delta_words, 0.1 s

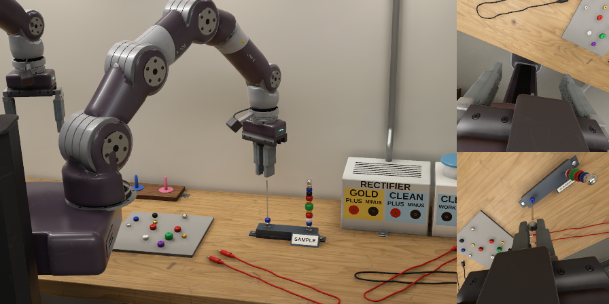R 65 651 1650, 0 100 0, 75 0 -66, 14. L -436 507 1586, 0 100 0, 100 0 -1, 94. Base. Camera 823, -1 34 94, 100 3 0

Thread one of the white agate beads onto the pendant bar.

R right 1 down 13 away 1 tipaway 0 close 3 L right 0 tipaway 0 B500500500
